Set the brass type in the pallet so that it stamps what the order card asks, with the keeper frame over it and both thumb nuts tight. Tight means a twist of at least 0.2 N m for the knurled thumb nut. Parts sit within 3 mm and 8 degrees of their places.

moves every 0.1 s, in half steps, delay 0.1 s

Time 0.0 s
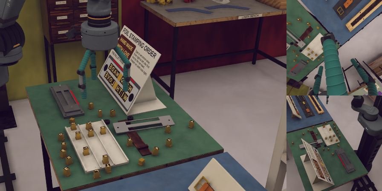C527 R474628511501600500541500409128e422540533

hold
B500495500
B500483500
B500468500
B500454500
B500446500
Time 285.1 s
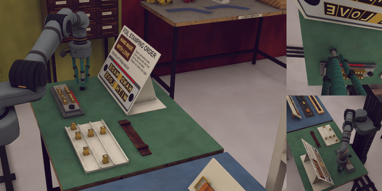C527 R430702676500600500596500473037e421617619

R505500497
R507506496
R505514497
R503526497
R500534498500500500494
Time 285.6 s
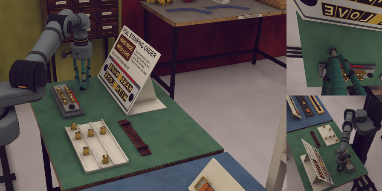C527 R432704675500600500596500473037e422617619

R500530500
R502520500500500500485
hold
hold
hold
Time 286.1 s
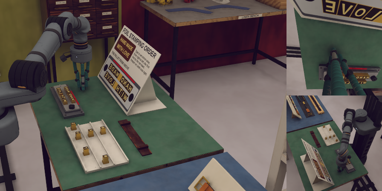C527 R431708675499600501596501473025e422620619

R505518497497500497490
R503508495497492497490
R499494494498480499500
R486468493498456499500
R474440496500428500500
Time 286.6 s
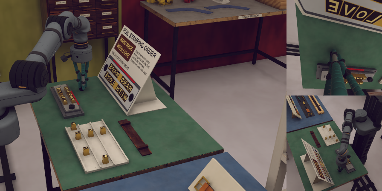C527 R431707675500600500599500483015e422619619

R466448494500408500500e480466486
R466472494500398500500
R465492492498394500500
R463498493498394500505
R461500493498394500500
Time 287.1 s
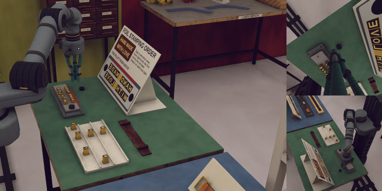C527 R423697673500600501581500559015e417610616

R465500492498394500500
R465500492498392500497
R463500493498392500500e480496495
R463500493500394500500
R465500492500396500500
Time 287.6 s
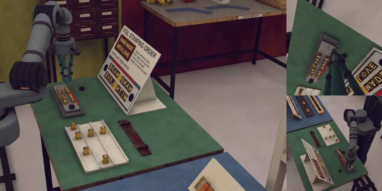C527 R413698671500600500493500600017e411607615

R467500494499402502500
R470504495499414502500
R481512497500442500500
R489516497500470500500
R498512499500488500500
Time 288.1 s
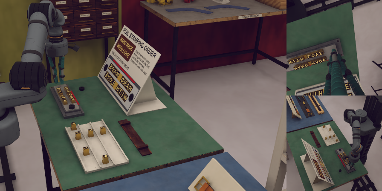C527 R405699669500600500423500564017e407605614

R500504500
hold
hold
R502490501500508500500
R507480502500518500500
R515482502500542500500
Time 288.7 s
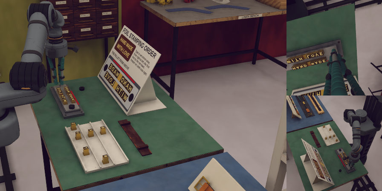C527 R404700669500600500420500560017e407605614

R523490502500566500521
R532498504500586500500
R536500505500598500500e521516503
R536500505500602500500
R536500503500602500500
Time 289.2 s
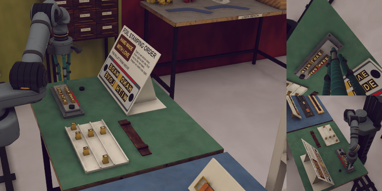C527 R411697670500600500474500597033e411606614

R536500505500602498500
R536500505500600498500
R537500507501600498500
R536500505502602500500
R536500505502602500500e521518503
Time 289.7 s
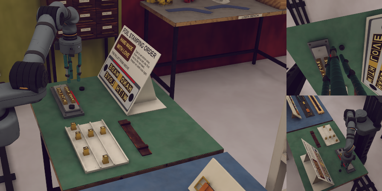C527 R421697672500600500563500577038e416609615

R536504505500600500500
R532514504500592500500
R528524503500578500500
R517526504501552498500
R509522502501528498500
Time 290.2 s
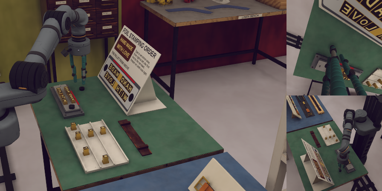C527 R429698673500600500600500507038e421614617

R504512501
R502504500500502500500
hold
hold
R500506502
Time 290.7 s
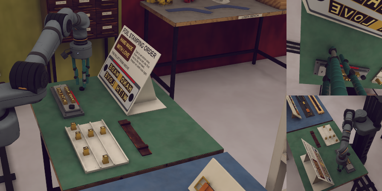C527 R432702673500600500599500488038e421616617

R501512504
R501526506
R501536506500500500494
R500530502
R502520501502500500485
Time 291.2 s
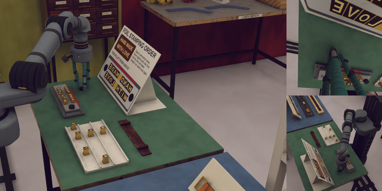C527 R432707674500600500599500488038e422619619

hold
hold
hold
R507516496498500499490
R505508497498494499490
